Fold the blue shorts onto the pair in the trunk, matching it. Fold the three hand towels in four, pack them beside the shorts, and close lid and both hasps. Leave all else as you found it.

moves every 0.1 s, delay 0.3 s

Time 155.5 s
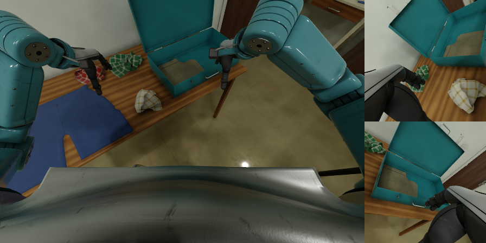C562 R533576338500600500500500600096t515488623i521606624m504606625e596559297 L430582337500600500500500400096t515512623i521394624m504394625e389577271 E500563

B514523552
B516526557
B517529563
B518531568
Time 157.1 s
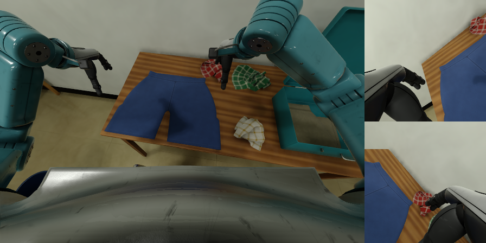C562 R533577338500600500500500600096t515488623i521606624m504606625e597559296 L430582337500600500500500400096t515512623i521394624m504394625e389577270 E500563

B516527561
B514524554
B513521548
B512518541
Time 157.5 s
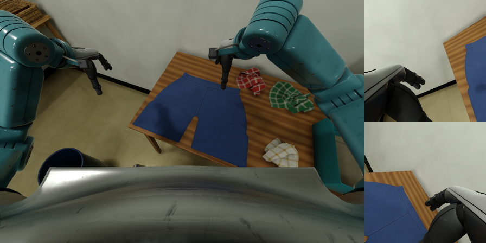C562 R533576338500600500500500600096t515488623i521606624m504606625e597559296 L430582337500600500500500400096t515512623i521394624m504394625e390577270 E500563

B510515533
B507511525
B504507517
B502503508
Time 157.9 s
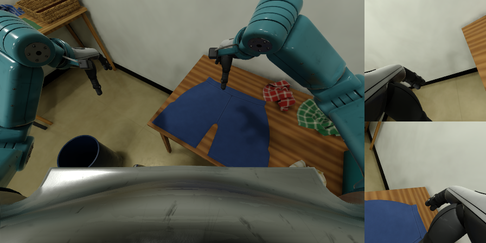C562 R533576338500600500500500600096t515488623i521606624m504606625e597559296 L430582337500600500500500400096t515512623i521394624m504394625e390577271 E500563

hold
hold
hold
hold
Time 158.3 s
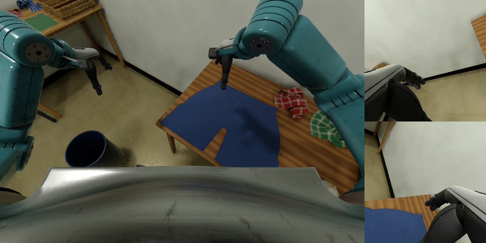C562 R533576338500600500500500600096t515488623i521606624m504606625e597559297 L430582337500600500500500400096t515512623i521394624m504394625e390577271 E500563

hold
hold
hold
R500502500 L500502500
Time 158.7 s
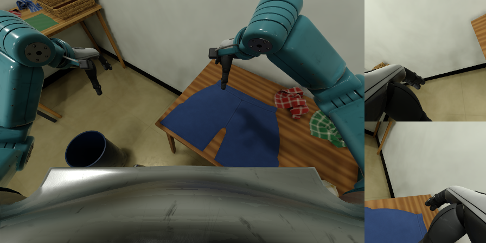C562 R533576338500600500500500600096t515488623i521606624m504606625e597559296 L430582337500600500500500400096t515512623i521394624m504394625e390577271 E500563

R500506500e497511500 L500506500e499505500
R500512500e495520501 L500512500e499511502
R500518501e495527503 L500518501e499518503
R500522501e495530503 L500522501e498521502
R500526500e496533502 L500526500e498523500
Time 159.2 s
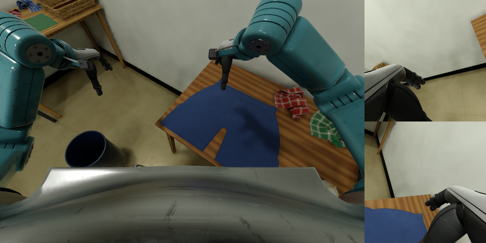C562 R533577338500600500500500600096t515488623i521606624m504606625e597560296 L430583337500600500500500400096t515512623i521394624m504394625e389577270 E500563

R499527500e496532502 L500527500e498524500
R500526500e497530503 L500525500e498523501
R500523500499500500500e497529504 L500523501499500500500e498522503
R500522501e497527504 L500522500e499522503
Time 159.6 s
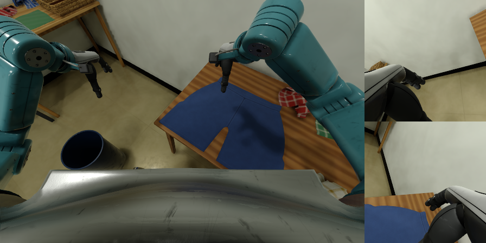C562 R533578336500600500500500600096t515488623i521606624m504606625e595565294 L430583334500600500500500400096t515512623i521394624m504394625e389577268 E500563

R500521501e498524505 L500520500e498521503
R500521500e500522506 L500521500e498521502
R500521500e503519506 L500522501e498522502
R500521500e504517507 L500521500e498522502
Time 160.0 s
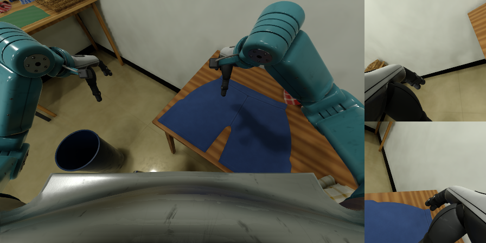C562 R533579333500600499500501600096t515488623i521606624m504606625e594568293 L430584331500600499500499400096t515512623i521394624m504394625e388578266 E500563

R500520500e504516508 L500520500e497521503
R500521500e504516508 L500521500e497521503
R500521500e504516508 L500521500e497521503
R500520500e504515508 L500520500e498521503
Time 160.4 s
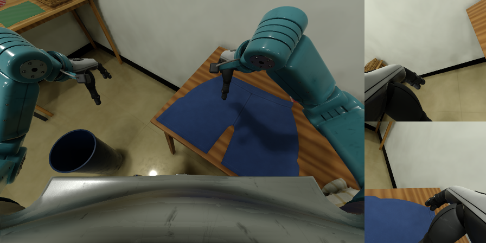C562 R533579329500600499500501600096t515488623i521606624m504606625e595567292 L430584328500600499500499400096t515512623i521394624m504394625e387578263 E500563

R500520500e504514508 L499520500e498521503
R500520500e504514509 L500520500e497520503
R500520500e504515509 L500521500e496520503
R500520500e504514509 L500520500e496520503
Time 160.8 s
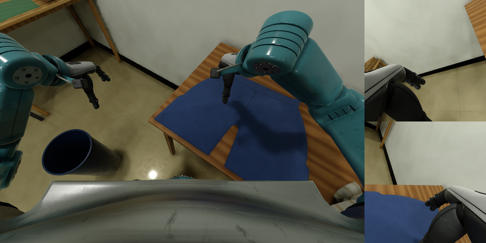C562 R533578326500600499500501600096t515488623i521606624m504606625e596565291 L430584324500600499500499400096t515512623i521394624m504394625e386577261 E500563

R500517499e503513510 L500516499e497519505
R500511499501500500500e501511511 L500511499501500500500e497516508
R500505499e501506508 L500506499e497508505
Le498501502
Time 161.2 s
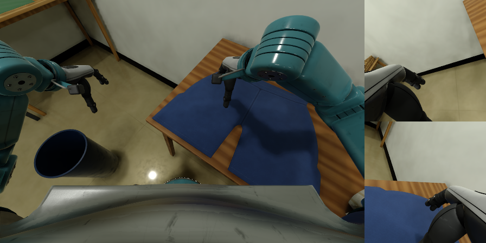C562 R533578321500600499500501600096t515488623i521606624m504606625e598562290 L430583320500600499500499400096t515512623i521394624m504394625e384577258 E500563

hold
hold
hold
hold
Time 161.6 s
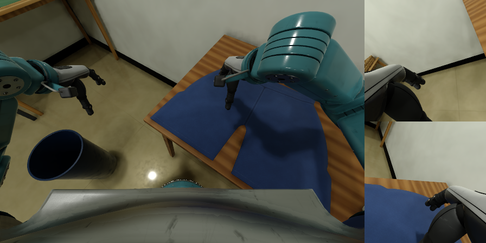C562 R533575318500600500500500600096t515488623i521606624m504606625e599559291 L430580317500600500500500400096t515512623i521394624m504394625e383575257 E500563

L500500500 E496491
E487468
E475441
E468425
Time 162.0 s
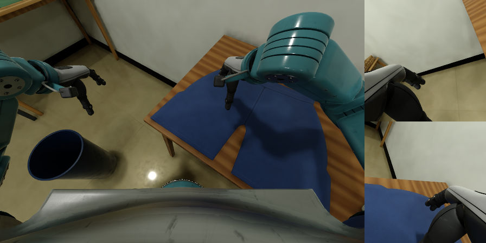C562 R533575318500600500500500600096t515488623i521606624m504606625e599559291 L430581317500600500500500400096t515512623i521394624m504394625e383575257 E500563

E470431
hold
hold
hold
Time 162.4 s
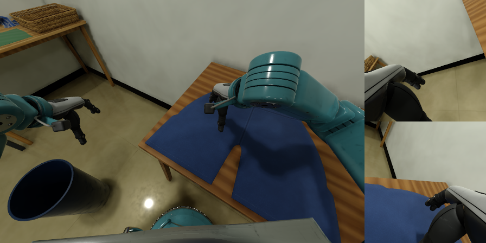C551 R526578317500600500491500600096t515488623i521606624m504606625e594562296 L424584307500600500508500400096t515512623i521394624m504394625e382578243 E495552

hold
hold
hold
hold
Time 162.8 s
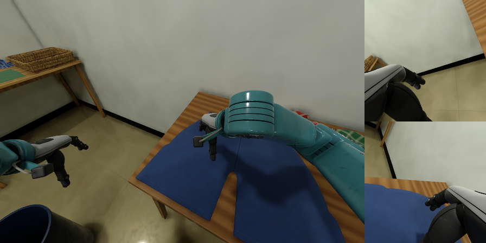C542 R520581316500600500485500599096t515488623i521606624m504606625e589565299 L419587300500600500515500401096t515512623i521394624m504394625e381581233 E491543

R503500507500498500500t500504501i500497501m500496500e509492498 L504500501500504500500t500497501i500503501m500504500e496494499
R506501515500497500500t500509501i500491501m500491500e519484497 L509500501500508500500t500491501i500509501m500509500e492489499
R510501522500495500500t500511501i500489501m500488500e525479494 L514500502500513500500t500489501i500511501m500512500e494491500
R511501527500493500500t500513500i500488500m500488500e525483492 L517501502500516500500t500489500i500512500m500512500
R512501530500493500500t500512500i500489500m500488500e521490491 L518501502500518500500t500489500i500511500m500512500
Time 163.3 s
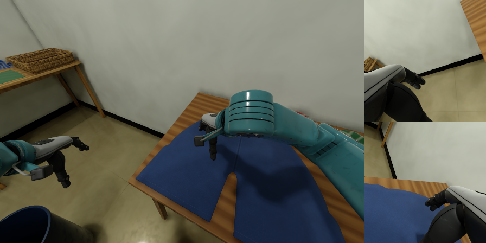C542 R521581318500600500483500599096t515490624i521604625m504604625e590564299 L420587300500600500511500401096t515511623i521396625m504396625e381581233 E491543

R512502529500493500500t500512500i500489500m500488500e516496491 L519502502500518500500t500488500i500511500m500512500
R511503528500493501500t500514500i500488500m500488500e513498492 L518501502500518499500t500487500i500512500m500512500
R511503528500493501500t500513500i500489500m500488500e509503493 L518501502500518499500t500488500i500511500m500512500
R511504528501493500500t500511500i500488500m500488500 L517502502500518500500t500489500i500512500m500512500
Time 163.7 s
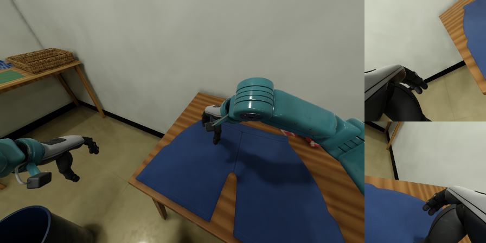C542 R525582330501600500474501597069t515505624i521589626m504589625e600557297 L427587301499600500488500401071t515497624i521411626m504411625e380578234 E491543

R510504527501493500500t500501500i500498500m500499500 L517501502500518500500t500491500i500505500m500505500
R509504526501493500500t501510498i500492499m500496499 L517501501500518500500t500498500i500505500m500505500
R509505525500493500500t500501500i500497500m500497500 L516502502500517500500t500498500
R508505524500493500500t500503500 L516503502500517499500m500501500
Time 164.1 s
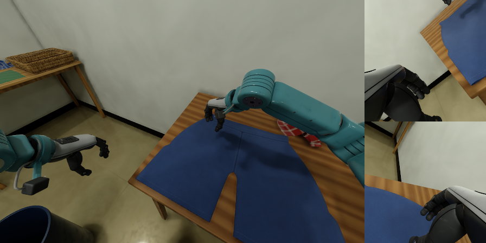C542 R530583341500600500464501593041t515519624i521575626m504575625e603557294 L434588301500600500463500407042t515483624i521425626m504425625e381579237 E491543

R508505523500493501500t500506499i500495499m500497499 L516502502500518499500t500490498i500507498m500503499
R507505523501493501500t499500500i500500499m500499500 L516502501500518500500t500499500i500501500m500501500
R507506523501493500500t500499500i500501500 L515503501500518500500t500494499i500504499m500503499
R506506522500493500500 L515503501500518500500t500503501i500497501m500499501
